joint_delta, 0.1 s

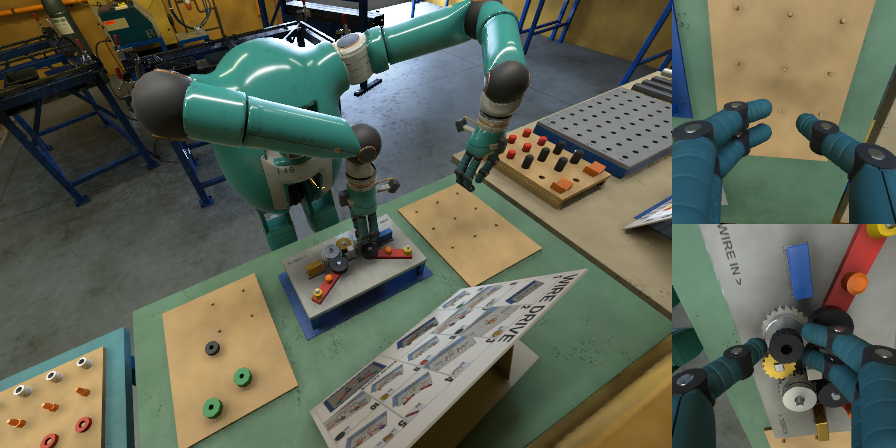R joints 120 29 -103 94 116 -65 87, 400 37 108, -1 -1 -100, 99 -14 -1, 27, tips 0 -23 145, 12 22 146, -12 22 146. L joints 97 84 -85 106 -76 83 134, 435 332 151, 0 1 -100, -5 100 1, 19, tips 0 19 145, 12 -18 147, -12 -18 147. Torso joints 485. Base. Camera 809 -193 650, -62 26 -74, 46 89 -7

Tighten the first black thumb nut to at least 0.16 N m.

R472506536501469469225502t500499500i500501500m500501500 L501501501501500501500499t500499500i500501500m500500500 B500500500
